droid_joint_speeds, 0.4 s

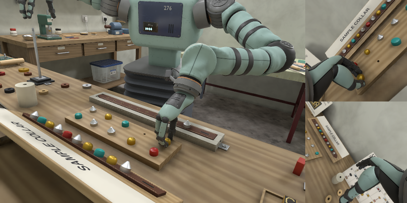R joints 90 98 -60 131 -123 87 -145, 441 -277 276, 0 0 -100, 100 0 0, 81, tips 13 -10 103, 18 89 104, 3 90 105. L joints 52 52 -47 98 64 -74 60, 573 190 29, 0 0 -100, -97 26 0, 16, tips 12 -21 105, 21 -48 106, 5 -50 105. Torso joints 228. Camera 981 290 299, -87 -30 -39, -34 94 6

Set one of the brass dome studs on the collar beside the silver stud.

[0.00, 0.01, 0.00, 0.01, 0.00, 0.00, 0.00, 0.00, 0.000, 0.000, 0.000, 0.000, 0.000, 0.000, 0.000, 0.000, 0.000, 0.06, 0.13, 0.05, 0.24, 0.17, -0.20, 0.16, 1.00, 0.002, -0.026, -0.007, -0.001, 0.000, -0.005, 0.000, 0.017, -0.005, 0.000]
